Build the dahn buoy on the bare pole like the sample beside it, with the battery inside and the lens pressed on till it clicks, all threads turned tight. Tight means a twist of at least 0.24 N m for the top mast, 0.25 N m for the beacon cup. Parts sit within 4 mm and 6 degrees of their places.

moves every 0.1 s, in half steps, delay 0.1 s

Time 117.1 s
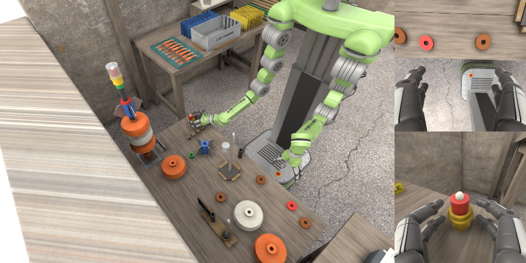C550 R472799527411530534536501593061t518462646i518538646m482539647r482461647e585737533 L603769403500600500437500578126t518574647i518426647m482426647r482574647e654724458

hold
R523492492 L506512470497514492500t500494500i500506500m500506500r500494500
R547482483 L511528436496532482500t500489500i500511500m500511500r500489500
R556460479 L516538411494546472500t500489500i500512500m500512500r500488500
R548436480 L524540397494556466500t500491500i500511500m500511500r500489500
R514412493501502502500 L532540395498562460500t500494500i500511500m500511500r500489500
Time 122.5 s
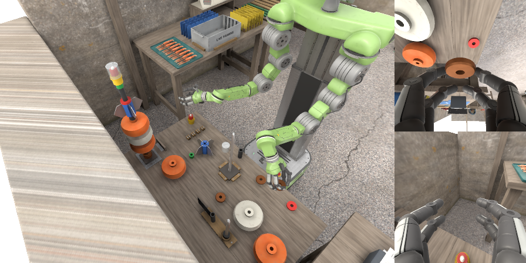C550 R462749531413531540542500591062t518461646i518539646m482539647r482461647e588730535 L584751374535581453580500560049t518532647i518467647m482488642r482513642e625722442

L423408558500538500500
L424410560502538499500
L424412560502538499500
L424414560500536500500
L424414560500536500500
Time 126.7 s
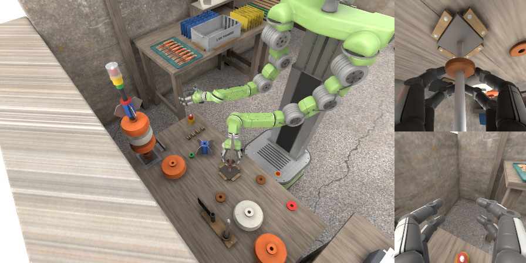C550 R462749531414531540542501591062t518461646i518539646m482539647r482461647e588731535 L531786420489581442598499481049t518532647i518467647m482488642r482513642e614725459

L503576501
L503550501
L503522501501500502500
hold
hold
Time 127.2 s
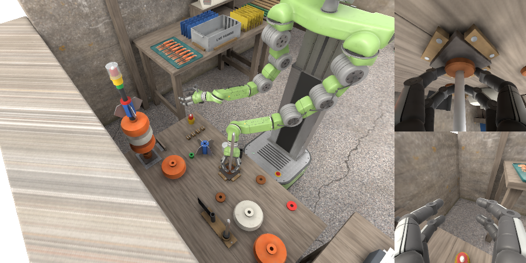C550 R462749531414531540542500591062t518461646i518539646m482539647r482461647e588731535 L531798420489581442598499481049t518532647i518467647m482488642r482513642e612725459

hold
L502498499
L502500499t500493498i500512498
L502502499t500499500i500501500
L502502499t500501500i500499500m500499500r500501500
Lt500501500i500498500m500498500r500502500
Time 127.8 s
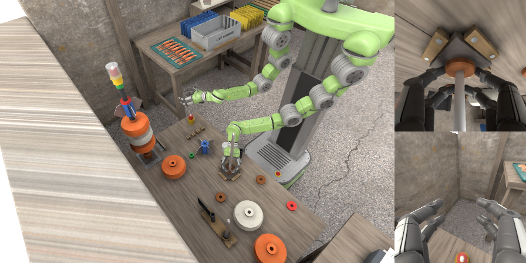C550 R462749531413531540542501591062t518461646i518539646m482539647r482461647e588731535 L531799420489581442598500481052t518534647i518465647m482488642r482513642e611725459

L503500501t500502500i500498500m500497500r500503500
Lt500502500i500497500m500496501r500504501
Lt500508500i500491500m500484503r500516503
L502498499t500512500i500484500m500474504r500525504
L506488515t500509499i500483499m500476503r500523503
L510474543t500502500i500487499m500484502r500515502
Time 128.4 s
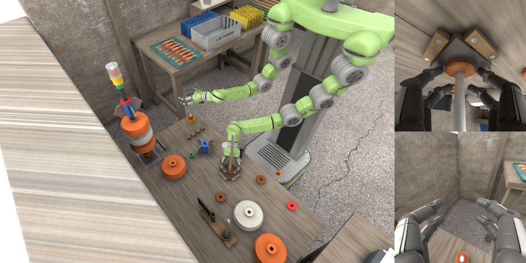C550 R462749531413531540542501591062t518461646i518539646m482539647r482461647e588731535 L531799420489581442598500481068t518542647i518457647m482473645r482528645e611725459

L518462561500504500500t500499500i500499500r500508501
L525458563500508500500i500506500r500504500
L538460546500516500500i500509501m500498500
L556462518500526500500i500507500
L571462497500532500500
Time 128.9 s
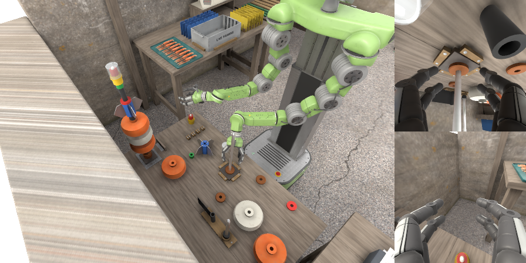C550 R462749531413531540542501591062t518461646i518539646m482539647r482461647e588731535 L537789434483581444596500471075t518544647i518453647m482457647r482544647e628730463

L577460484500534500500
L573462479500526500500
L566468478
L546480481497502499500
L522490490
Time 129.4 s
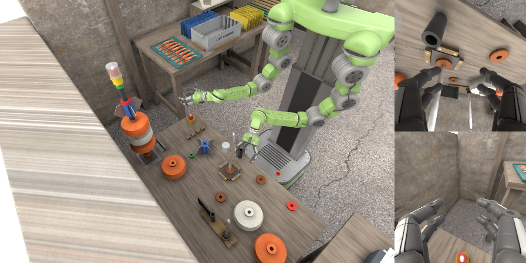C550 R462749531413530540542501591062t518461646i518539646m482539647r482461647e588731535 L555779430471581449588501452072t518544647i518456646m482456647r482544646e651733460

hold
hold
L502500499
B503503500
B510513500
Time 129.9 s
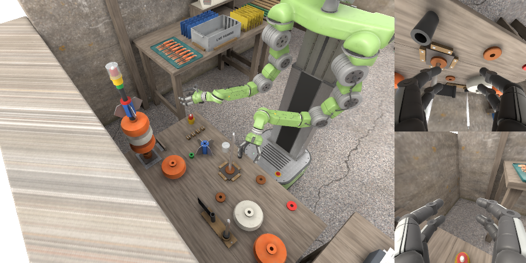C550 R462749531413531540542501591062t518461646i518539646m482539647r482461647e588731534 L557779429472581448588500452072t518544647i518456646m482456647r482544646e651733460

B519524500
B524531500
B522528500
B514518500
hold
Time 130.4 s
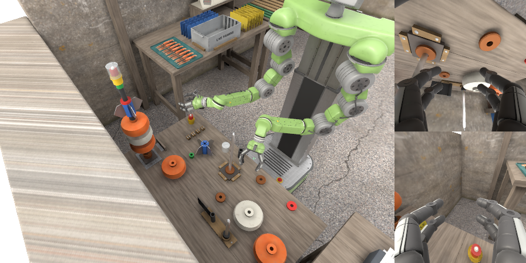C550 R463748513413530540542500591062t518461646i518539646m482539647r482461647e588731518 L557780412472581449588500452072t518544647i518456646m482456647r482544646e652733443

hold
hold
hold
hold
hold
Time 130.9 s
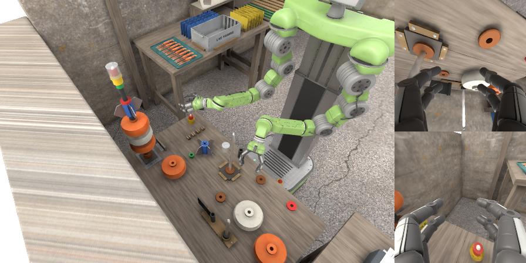C550 R462749516413531540542501591062t518461646i518539646m482539647r482461647e588731518 L557778414472580448588499452072t518544647i518456646m482456647r482544646e651733444

hold
hold
hold
hold
L479506472500512500500
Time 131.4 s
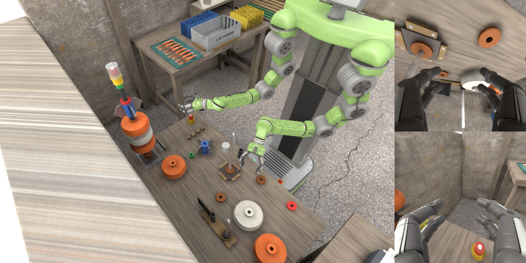C550 R462749515413531540542501591062t518461646i518539646m482539647r482461647e588731518 L557779413472581448588500452072t518544647i518456646m482456647r482544646e652733444

L453514441500526500500
L431522427500538500500
L415528425501546502500
L407532426501548502500
L402534430501546502500
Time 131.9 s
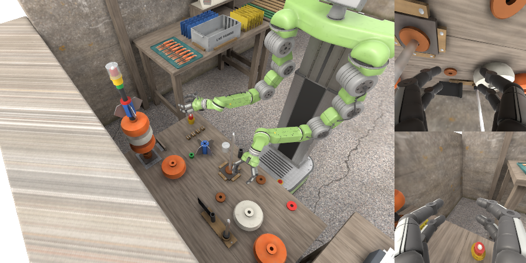C550 R462749515413531540542500591062t518461646i518539646m482539647r482461647e588731518 L542784399460581457573500431072t518544647i518456646m482456647r482544646e643733441

L399536435501540502500
L403538438501530502500
L417540449499516503500
L440538465
L470522483500502500500
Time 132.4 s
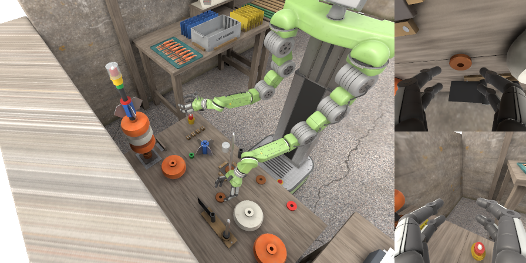C550 R462749514414531540542500591062t518461646i518539646m482539647r482461647e588731518 L515796382449581471549500413072t518544647i518456646m482456647r482544646e615725427

L492504495
hold
hold
L500512500500502500500t500497500i500503500m500503500r500497500
L500526500500506500500t500492500i500508500m500508500r500491500
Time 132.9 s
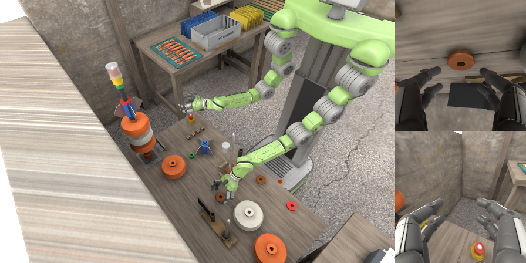C550 R463749515413531540542501591062t518461646i518539646m482539647r482461647e588731518 L512798380448581472548500412072t518544647i518456646m482456647r482544646e612724426

L502526499t500488500i500512500m500512500r500488500
L503518501t500488500i500512500m500512500r500488500
Lt500488500i500512500m500512500r500488500
Lt500498499i500503499m500503499r500497499
L503502501t500494498i500510498m500507498r500493498
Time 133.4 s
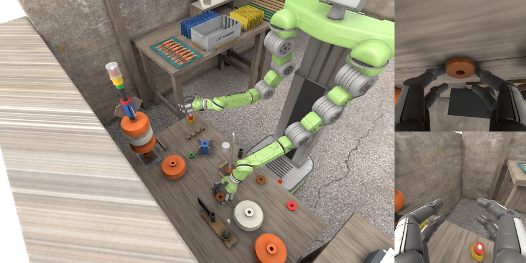C550 R462749515413531540542501591062t518461646i518539646m482539647r482461647e588731518 L512802380448581473546500411050t518532648i518466647m482471647r482528647e611723425

Lt500489496i500518495m500512496r500488496
Lt500488497i500519496m500513496r500488497
Lt500484497i500522495m500512497r500488497
hold
Lr500496499
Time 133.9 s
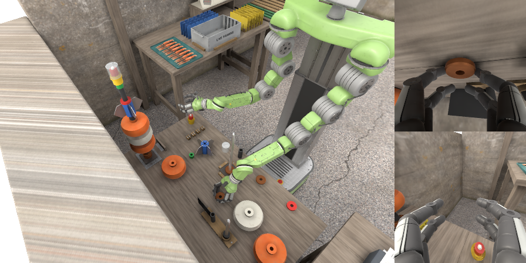C550 R462749515413531540542501591062t518461646i518539646m482539647r482461647e588731518 L512803380448581473546500411048t518531646i518467646m482486642r482514642e611723425

hold
hold
L502490499
L504474500
L503440501499500503500t500487497i500519496m500497501r500503501
L507410506t500486496i500521495m500499500r500501500
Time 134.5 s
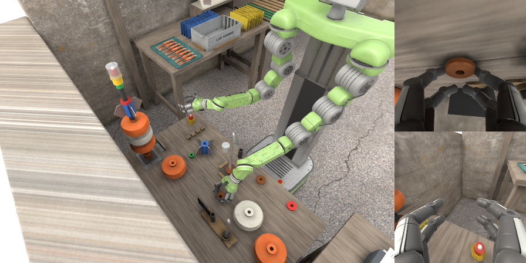C550 R462749515414531540542500591062t518461646i518539646m482539647r482461647e588731518 L512801380448581473546500411048t518531647i518467646m482488642r482512642e612724425

L512386510t500487497i500520496m500497501r500502501
L518372515t500486496i500522495m500501500r500499500
L520368518t500485496i500523495
L520368520
L521370522i500522495
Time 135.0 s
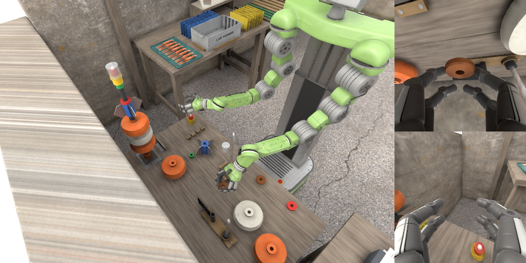C550 R462749515413531540542501591062t518461646i518539646m482539647r482461647e588731518 L516772383447580473546500411048t519531647i518467647m482487642r482513642e621725429

L522370524500498500500
L523372528500488500500e488476509
L523372532500476500500e476474511
L522372537500464500500
L520372542500458500500
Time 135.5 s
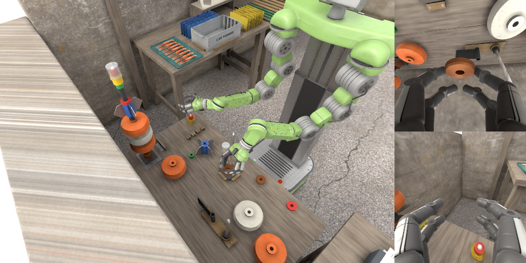C550 R462749515413531540542500591062t518461646i518539646m482539647r482461647e588730518 L522738390450580468553500415048t519531647i518467647m482488642r482513642e620720432

L519376551500454500500
L518382561500450500500
L516396579502450499500
L515418593501454497500
L518458589499462498500
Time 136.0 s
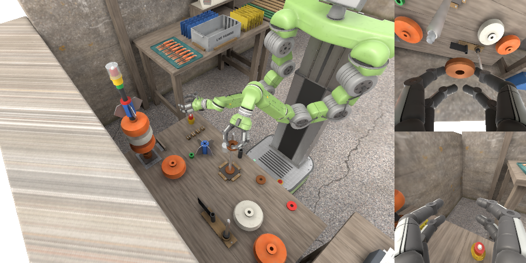C550 R462749515414531540542500591062t518461646i518539646m482539647r482461647e588730518 L527706407469581450585500448048t519531647i518467647m482488642r482513642e607700443

L519494574498470501500
L513508542
L507502514
hold
hold
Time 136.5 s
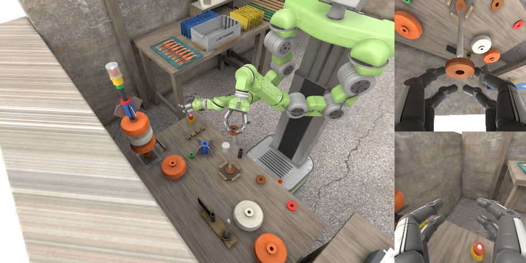C550 R462749515413531540542501591062t518461646i518539646m482539647r482461647e588730518 L530704420478580444593500463048t519531647i518467647m482488642r482513642e608697449

L501506502502498499500
L501514502504498499500
L503520501
L504522500
L504528499
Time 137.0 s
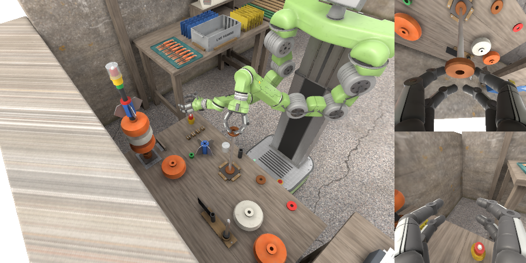C550 R462749515414531540542501591062t518461646i518539646m482539647r482461647e588730518 L530708420480581445593499464048t519531647i518467647m482488642r482513642e608699448

L504538499
L504560500
L503582501
L503602501
L502614499
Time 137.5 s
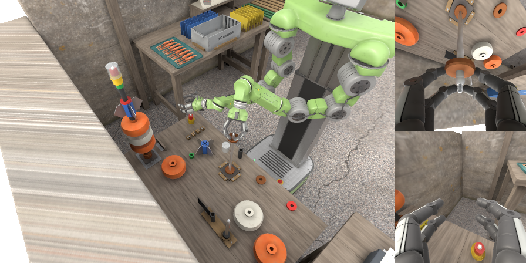C550 R462749515413531540542501591062t518461646i518539646m482539647r482461647e588730518 L530725420480581445593499464048t519531647i518467647m482488642r482513642e613708448

L502618499
L504620500
L503618501501502502500
L503620501
L503620501
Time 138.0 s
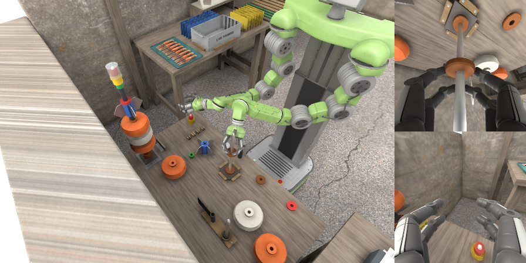C550 R462749515414531540542501591062t518461646i518539646m482539647r482461647e588730518 L530754420480581445593499464048t519531647i518467647m482488642r482513642e618717447

L503618501
L503616501
L503608501
L503584501
L502554499
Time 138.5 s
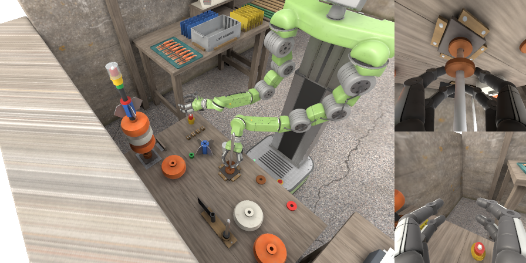C550 R462749515414531540542501591062t518461646i518539646m482539647r482461647e588730518 L530789420480581445593499464048t519531647i518467647m482488642r482513642e618724447

L503526501
L503506501
hold
hold
hold
hold
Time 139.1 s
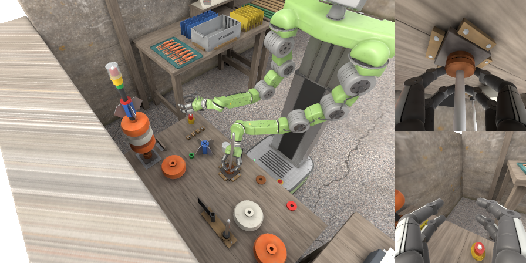C550 R462749515414531540542500591062t518461646i518539646m482539647r482461647e588730518 L530795420479581446593500464048t519531647i518467647m482488642r482513642e618725447

L502496499
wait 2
L502498499
hold
L502498499t500489497i501517496
L502500499t500496499i500506499
L502502499t500501500i500499500m500499500r500501500
Lt500501500m500498500r500502500
L502500499t500502500i500498500m500497500r500503500
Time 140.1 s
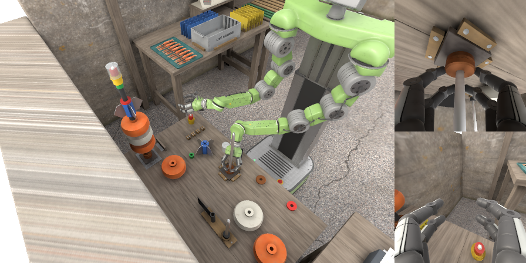C550 R462749515413531540542501591062t518461646i518539646m482539647r482461647e588730518 L530795420479581446593500464052t519533647i518465647m482487642r482514642e618725447

Lt500502500i500498500m500497500r500503500
L502498499t500505500i500494500m500491502r500509502
Lt500510500i500490500m500478504r500521504
L504492505t500511500i500489500m500475504r500524504
L516478532t500506500i500493500m500480502r500519502
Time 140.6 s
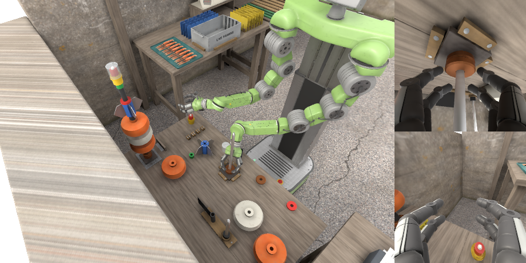C550 R462749515413531540542501591062t518461646i518539646m482539647r482461647e588730518 L530795420479581446593500464071t519543647i518456647m482468646r482532646e618725447

L528464560t500501499i500499499r500511500e530508517
L549456565t500499500i500502500m500495500e548514514
L572456552r500503500
L601464520
L620476485m500499500
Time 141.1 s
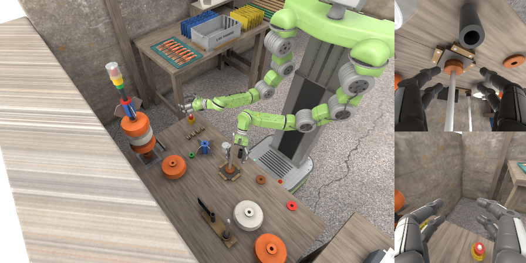C550 R462749515414531540542501591062t518461646i518539646m482539647r482461647e588730518 L546784433478581446593500463073t519544647i518456647m482457647r482543646e634728449

L619494448
L605512421498498501500
L583532401
L562546396
L544556416
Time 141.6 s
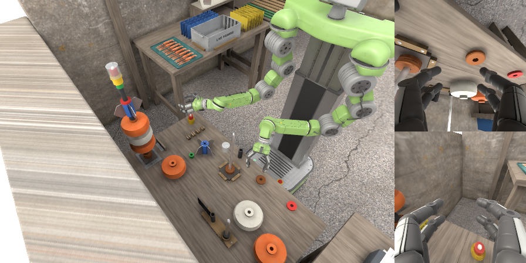C550 R462749515413531540542501591062t518461646i518539646m482539647r482461647e588730518 L571789412478581446593501464072t519544647i518456647m482456647r482544647e661731443

L529556445
L516536473
hold
L502500499
hold
